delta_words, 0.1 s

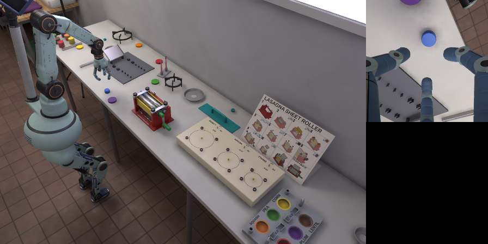R -533 1117 1614, 2 100 1, -93 1 38, 54, tips 0 -35 147, 30 17 147, -30 17 147. Base. Camera 1250, 0 69 72, 100 0 0

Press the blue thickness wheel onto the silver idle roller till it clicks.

R left 2 down 48 away 2 ccw 2 tipleft 1 open 1t500500500i500500500m500500500
